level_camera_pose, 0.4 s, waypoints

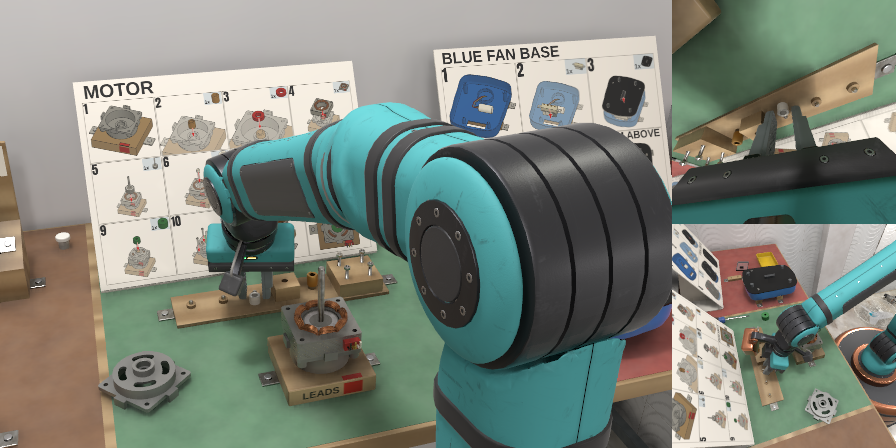R -100 627 933, -2 92 38, -100 0 -5, 22. Camera 655, 1 49 87, 100 -2 0
R475657483498592538400500495022

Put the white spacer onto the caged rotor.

R475658483498593538400500495022
